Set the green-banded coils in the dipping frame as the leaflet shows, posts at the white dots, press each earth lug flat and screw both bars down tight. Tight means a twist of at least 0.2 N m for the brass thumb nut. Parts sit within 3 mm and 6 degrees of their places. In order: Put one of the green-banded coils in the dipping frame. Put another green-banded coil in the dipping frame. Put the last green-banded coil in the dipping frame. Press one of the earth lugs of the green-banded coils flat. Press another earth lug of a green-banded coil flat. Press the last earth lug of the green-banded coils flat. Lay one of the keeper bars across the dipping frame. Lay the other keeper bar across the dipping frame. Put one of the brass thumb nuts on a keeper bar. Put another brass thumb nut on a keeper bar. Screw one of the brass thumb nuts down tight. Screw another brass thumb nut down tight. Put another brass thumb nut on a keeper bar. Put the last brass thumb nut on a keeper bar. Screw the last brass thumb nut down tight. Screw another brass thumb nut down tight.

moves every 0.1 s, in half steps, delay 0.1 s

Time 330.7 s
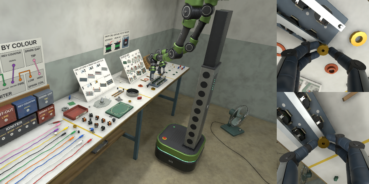C527 R586716801501600502455499589017t500482645i512516646m488516647e648626780 L556716752500600502488502401016t500519645i512484646m488487645e597625700

R500498496497664503500 L506496504499666503500
R499498496497664503500 L503498503500666504500
R499498496500664504500 L503498503500664504500i500502499m500501499
R499498496500666504500 L503498503500664504500
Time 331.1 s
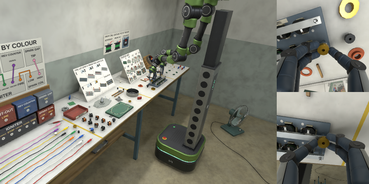C527 R586716801502600501539498592017t500482645i512516646m488515647e660628776 L556716752501600501416501446016t500519646i512484646m488488645e604628690

R499498498500660504500 L503496503501658504500
R499498498500648504500 L503496503501646504500
R499498498500634506500 L503498503503634503500
R499496498502618506500 L503498503504618505500
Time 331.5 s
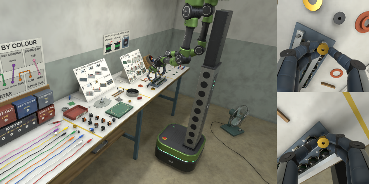C527 R586716801503600500594497533017t500481645i512516646m488515646e671629770 L557716752501600499403502525017t500518645i512483646m488487645e610629678

R499496498502602506500 L501496504504604505500
R497496499502578506500 L501496504504578505500i500506499m500503500
R497496499502550506500 L501496504503548503500
hold
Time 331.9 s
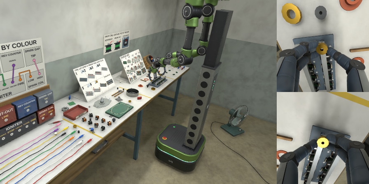C527 R586716801501600499598498478017t500481645i512515646m488514646e677629767 L557715753499600500431500572016t500516645i512481647m488485646e614629673

Li500509497m500506498
hold
hold
hold
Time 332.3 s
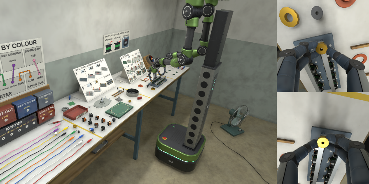C527 R586716801501600500596499474017t500481645i512515646m488514646e677629767 L557715753499600500434500575016t500516645i512481647m488486646e614629672

R497496499501498502500t500504499i500497499m500496499 Lt500496499i500504499m500503499
R499496498501492502500t500499500i500499500m500499500 L503498501502494499500t500499500i500500501m500500501
R499496498501468502500t500498500i500502500m500501500 L502498499502470499500t500502500i500499500m500498500
R499496498501440502500t500497500i500503500m500503500 L502498499502440499500t500503500i500498500m500497500
R499496498501416502500t500497500i500504500m500504500 L501498497500414500500t500504499i500497499m500496499
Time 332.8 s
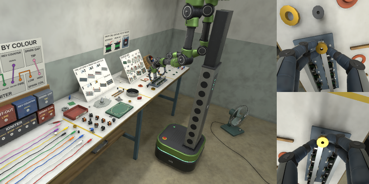C527 R586716801501600500599499486021t500478645i512518646m488515646e677629767 L557715753500600500426500567020t500518645i512479647m488484647e614629673

R499496498501394502500t500494500i500508500m500510500 L499496498500392500500t500508500i500493499m500491500
R497496499499376503500t500496500 L497496499501376502500t500509500i500496499m500492500
R497496497499360503500 L498496501501362502500t500507500i500498500m500494500
R497496497497352503500m500503500 L497496499501352502500t500502500
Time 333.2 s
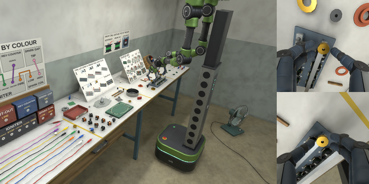C527 R586716801502600501593498537033t500473645i512524646m488524647e674629768 L557715752501600500402501521035t500527645i512474646m488476647e611629676

R497496499497348503500 L498496501501348502500
R499496498496348501500 L499496498499348503500
R502496499498348501500 L501498497498348501500
R504496499499348498500 L503498497497348499500
